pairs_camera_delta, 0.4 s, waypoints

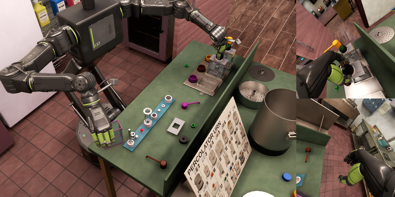R -156 140 972, 1 69 72, 47 64 -61, 50, tips 15 14 124, 21 79 125, 4 80 125, -12 80 122, -27 82 109. L 412 -250 1477, 1 68 73, -49 64 -59, 33, tips 16 -23 124, 24 -71 125, 6 -71 125, -10 -40 63, -21 -39 57. Base. Camera 1066, -1 -69 -73

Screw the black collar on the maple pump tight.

R: position x=+0 y=+0 z=+0 grip=+1 thumb thumb_x=+0 thumb_y=+1 thumb_z=+0 index index_x=+0 index_y=+0 index_z=+0 middle middle_x=+0 middle_y=+0 middle_z=+0 ring ring_x=+0 ring_y=+1 ring_z=+0 little little_x=+0 little_y=+0 little_z=+0 | L: position x=+1 y=+0 z=+1 rotation rx=-0.1 ry=+23.6 rz=+25.2 grip=-15 thumb thumb_x=+2 thumb_y=-27 thumb_z=-8 index index_x=-2 index_y=+15 index_z=-4 middle middle_x=+0 middle_y=+14 middle_z=-5 ring ring_x=+0 ring_y=+0 ring_z=-3 little little_x=+1 little_y=+0 little_z=-3 | base forward=+0 left=+0 turn_left=+0.0
